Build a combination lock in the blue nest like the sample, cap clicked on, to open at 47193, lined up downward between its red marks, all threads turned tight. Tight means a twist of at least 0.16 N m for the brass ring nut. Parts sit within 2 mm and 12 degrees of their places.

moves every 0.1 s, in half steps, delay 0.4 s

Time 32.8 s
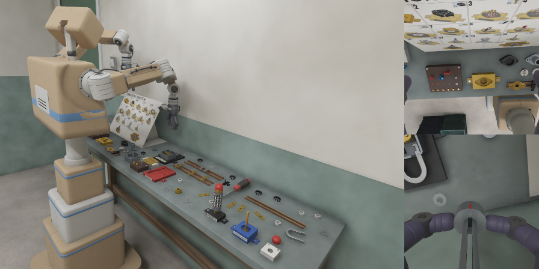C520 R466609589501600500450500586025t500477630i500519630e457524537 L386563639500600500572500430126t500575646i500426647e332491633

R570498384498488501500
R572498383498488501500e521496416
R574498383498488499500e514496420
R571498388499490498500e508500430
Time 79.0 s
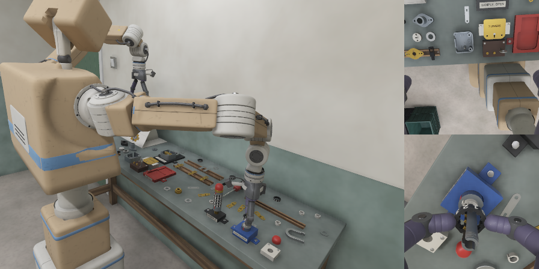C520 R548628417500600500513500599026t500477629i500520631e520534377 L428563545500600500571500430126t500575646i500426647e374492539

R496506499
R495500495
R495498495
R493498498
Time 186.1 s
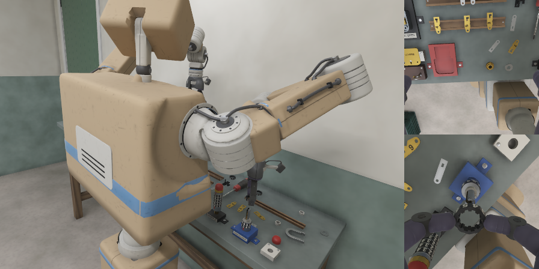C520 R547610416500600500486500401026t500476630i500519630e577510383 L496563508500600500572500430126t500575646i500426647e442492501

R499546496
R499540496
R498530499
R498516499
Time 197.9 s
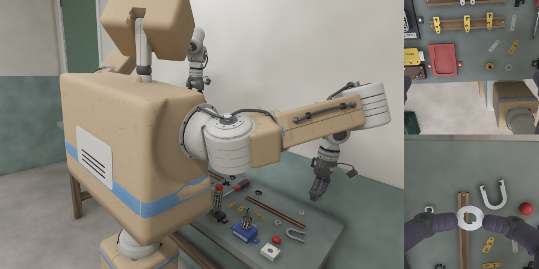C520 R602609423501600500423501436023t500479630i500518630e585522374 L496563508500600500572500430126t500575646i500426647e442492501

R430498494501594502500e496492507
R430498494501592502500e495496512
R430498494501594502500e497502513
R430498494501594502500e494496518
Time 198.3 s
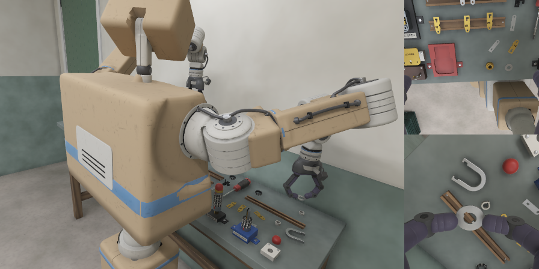C520 R588609422501600500400501498023t500479630i500518630e585520371 L496563508500600500572500430126t500575646i500426647e442492501

R430498494501594502500e490488523
R434498493499590502500e492494523
R440498493501580502500e492500523
R453498494501564502500
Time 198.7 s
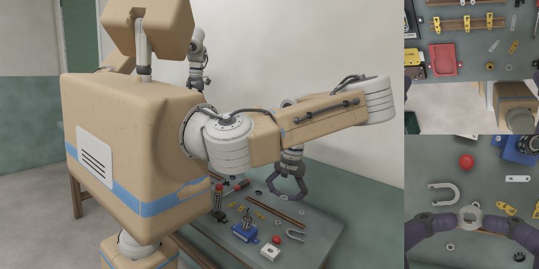C520 R573609420501600500421501561023t500479630i500518630e585519372 L496563508500600500572500430126t500575646i500426647e442492501

R472498497501538502500
R489498499
R498498499500502500500
hold
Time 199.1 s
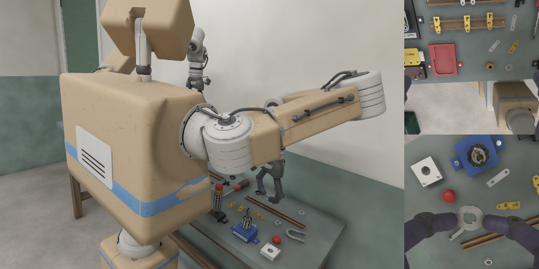C520 R560609419501600500473500596023t500479630i500518630e583517377 L496563508500600500572500430126t500575646i500426647e442492501

hold
hold
hold
hold
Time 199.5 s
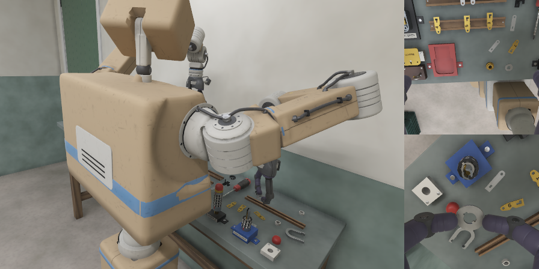C520 R557609419500600500489500599023t500479630i500518630e582517378 L496563508500600500572500430126t500575646i500426647e442492501

R500498500
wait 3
B496502500
B488508500
B479514499
B478515499
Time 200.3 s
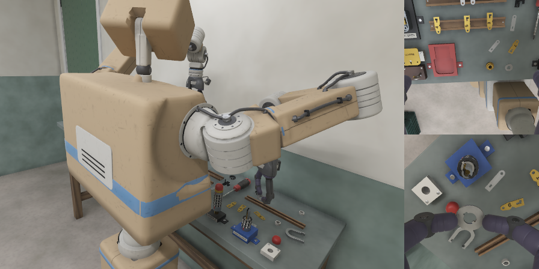C520 R557609419500600500489500599023t500479630i500518630e582517378 L496563508500600500572500430126t500575646i500426647e442492501

B486509500
hold
hold
hold
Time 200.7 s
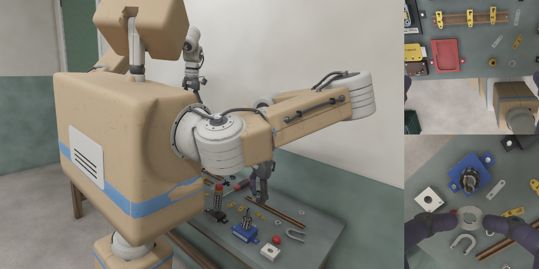C520 R550610417500600500490500599023t500479630i500518630e577517377 L489563506500600500572500430126t500575646i500426647e436492500

hold
hold
Rt500504498i500496499
hold
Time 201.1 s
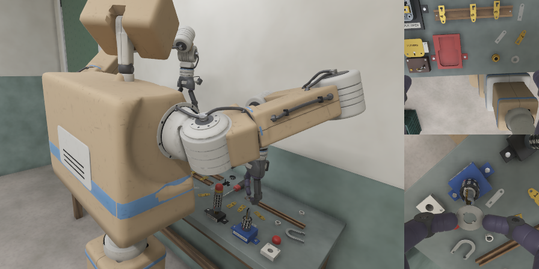C520 R548610417500600500490500599023t500479630i500518630e573518376 L487563506499600499572500430126t500575646i500426647e433492499

hold
hold
hold
R498500499
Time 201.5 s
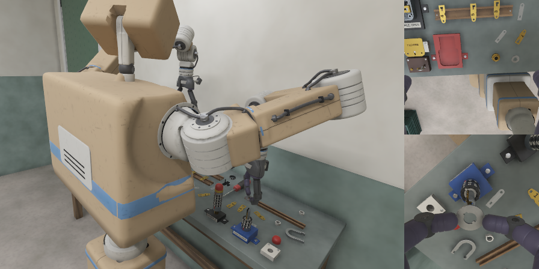C520 R547609417501600500489500599022t500479630i500518631e573517376 L486563506500600500572500430126t500575646i500426647e432492499

R498502499
hold
hold
hold
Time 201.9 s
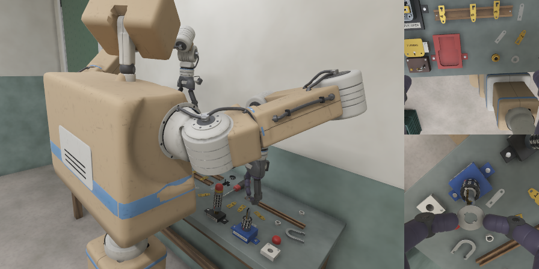C520 R547609417500600500489500599022t500479630i500519631e573517376 L486563506500600500572500430126t500575646i500426647e432492499

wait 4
R499516498500496500500
R499534496500494500500
R499538496500494500500
R499530496500496500500
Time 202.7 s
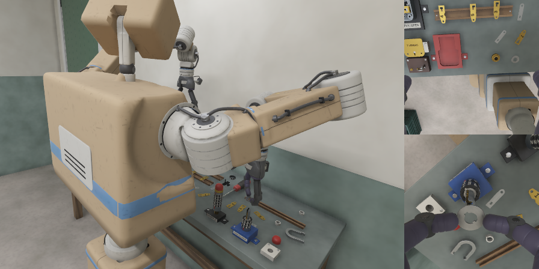C520 R547610417500600500489500599022t500479630i500519631e573518376 L486563506500600500572500430126t500575646i500426647e432492499

R498516499
R498504499
R499500498
hold
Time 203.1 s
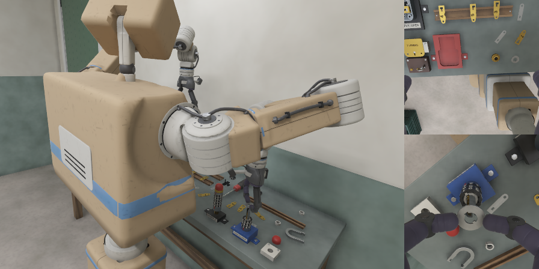C520 R548617417500600500486500599022t500479630i500519631e574522377 L486563506500600500572500430126t500575646i500426647e432492499

hold
R498498501
R496498501
R494498500
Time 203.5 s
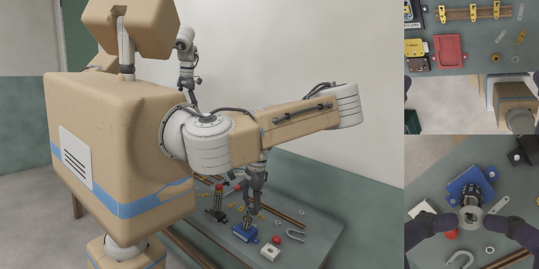C520 R548619417500600500485500599022t500479630i500519631e574524378 L486563506500600500572500430126t500575646i500426647e432492499

R495498497
hold
R501498496
Rt500502499i500495497
R500496500
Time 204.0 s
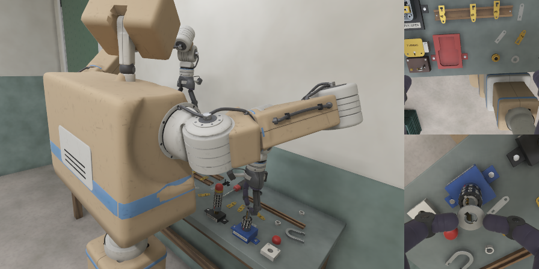C520 R547619417500600500485500599022t500479630i500519631e574524378 L486563506500600500572500430126t500575646i500426647e432492499

hold
R498498501
R498498499
Rt500503498i500495497
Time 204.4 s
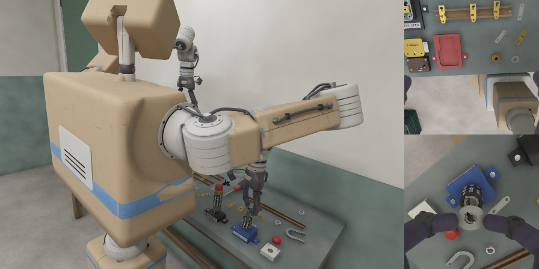C520 R548619416500600500485500599022t500479630i500519631e574524378 L486563506500600500572500430126t500575646i500426647e432492499

hold
hold
R498504499
R498512499
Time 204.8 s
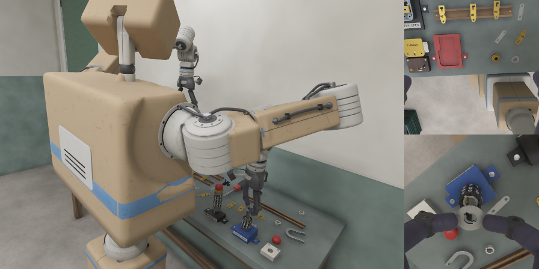C520 R548619417500600500485500599023t500479630i500518631e574524378 L486563506500600500572500430126t500575646i500426647e432492499

R497522497
R498528499
R498528499
R498522499
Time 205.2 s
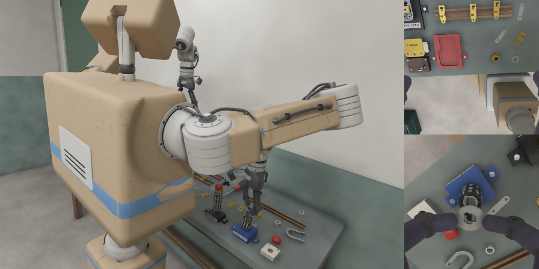C520 R548619417500600500485500599023t500479630i500518630e574524378 L486563506500600500572500430126t500575646i500426647e432492499

R498516499
R498510499
R498504499
hold
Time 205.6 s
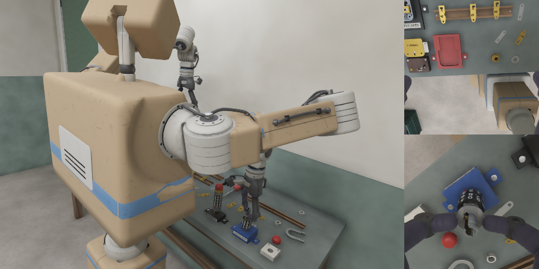C520 R548625417500600500485500599023t500479630i500518630e575529379 L486563506500600500572500430126t500575646i500426647e432492499

hold
Rt500503499i500496498
Rt500501500i500499500
Rt500499500i500501500
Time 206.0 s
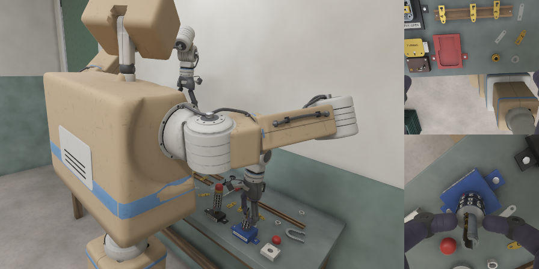C520 R547628417500600500485500599023t500479630i500518630e575531380 L486563506500600500572500430126t500575646i500426647e432492499

Rt500496500i500503500
Ri500504500
Rt500498500i500505500
hold
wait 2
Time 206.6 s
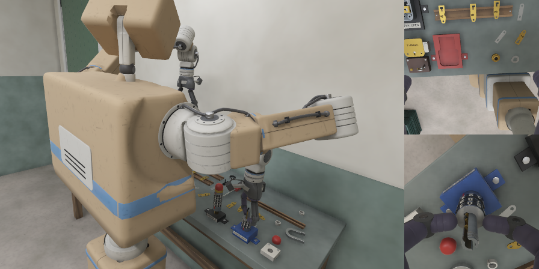C520 R547628417500600500485500599025t500477630i500519630e575531380 L486563506500600500572500430126t500575646i500426647e432492499

hold
R499476498t500501500
R499452498500498500500e497462490
R502426501500494500500
R512416505500484500500
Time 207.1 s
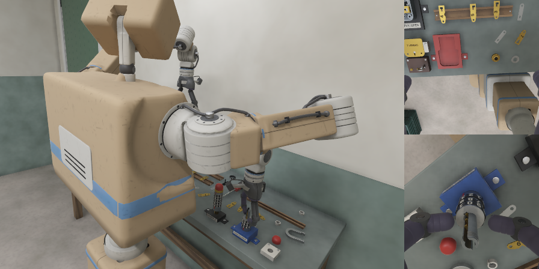C520 R547628417500600500485500599032t500475630i500524630e575531380 L486563506500600500572500430126t500575646i500426647e432492499

R538430519500458500500
R560456532498432501500
R574478538498418501500e492484508
R577492540500412500500e490490517
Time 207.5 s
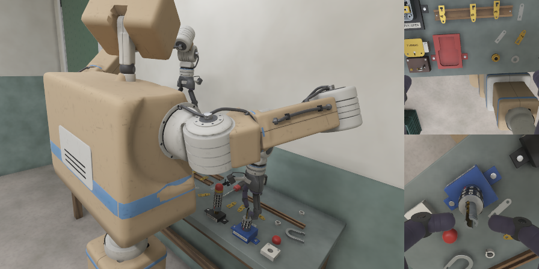C520 R548619417500600500483500599031t500476630i500524630e574524378 L486563506500600500572500430126t500575646i500426647e432492499

R574504538502412499500e489498528
R574512538501412498500
R567538534501422498500
R555566527501436498500e499556542
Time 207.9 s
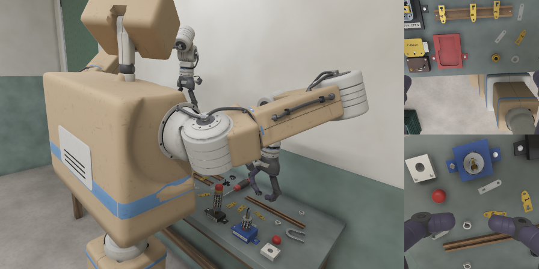C520 R560609423499600500443500582031t500476630i500524630e573517376 L486563506500600500572500430126t500575646i500426647e432492499

R533584516501460498500e506572530
R512588505501482498500e508578521
R499572498
R497548497
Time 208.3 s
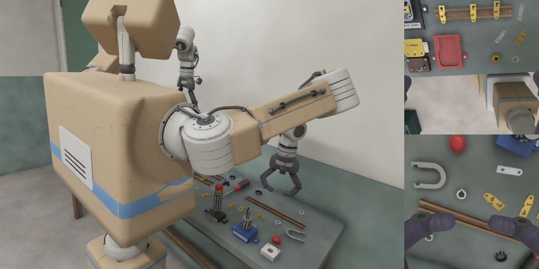C520 R575613431499600500406499534031t500476630i500524630e571519382 L486563506500600500572500430126t500575646i500426647e432492499

R495526497
hold
hold
hold
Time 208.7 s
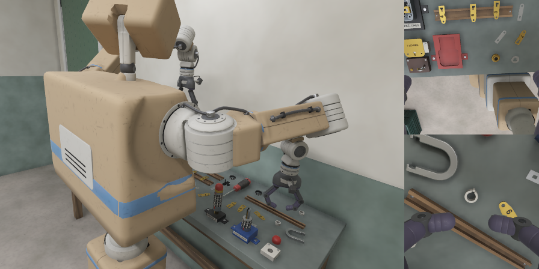C520 R580630433499600500401499516031t500476630i500524630e572532386 L486563506500600500572500430126t500575646i500426647e432491499

hold
R499518498i500499500
R499538498
R498544499
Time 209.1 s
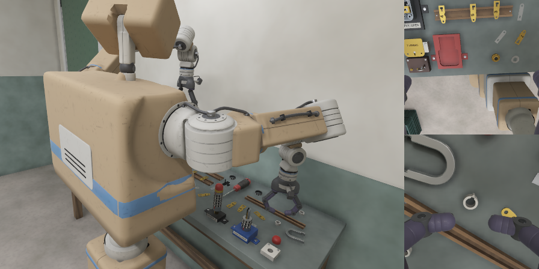C520 R580633433500600500401500517031t500476630i500524630e572535387 L486563506500600500572500430126t500575646i500426647e432492500

R498540499
R498528499
R498516499
R499504498
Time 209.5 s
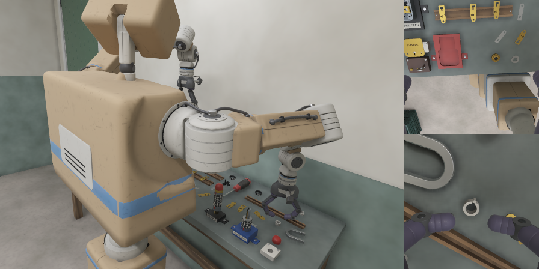C520 R580639433500600500401500517030t500476630i500523630e572538388 L486563506500600500572500430126t500575646i500426647e432492500

hold
hold
Rt500504500i500495500
hold
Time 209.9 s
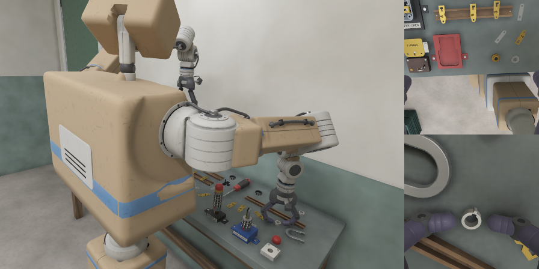C520 R580645433500600500401500517030t500476630i500523630e571543389 L486563506500600500572500430126t500575646i500426647e432492500

Rt500504500
Rt500503500i500496500
Ri500496501
Rt500502501
Rt500503501
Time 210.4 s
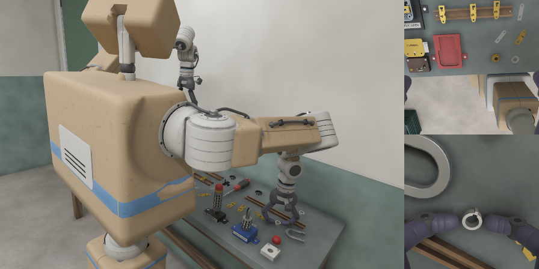C520 R581645433500600500401500517023t500480630i500519630e571543389 L486563506500600500572500430126t500575646i500426647e432492500

Rt500499500i500499500
R498500499t500501499i500496498
Rt500501498i500495497
Rt500503499i500494498
hold
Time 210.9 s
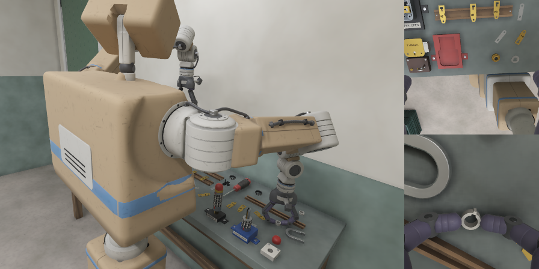C520 R580645433500600500401500517016t500483630i500516631e571543389 L486563506500600500572500430126t500575646i500426647e432492500

Ri500496499
hold
hold
R498476499
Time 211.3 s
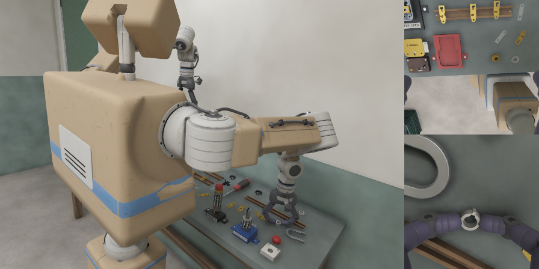C520 R580645433500600500401500517015t500482629i500514630e571543389 L486563506500600500572500430126t500575646i500426647e432492499

R498452499
R498428499
R497414497
R495402497
R490402492500502500500
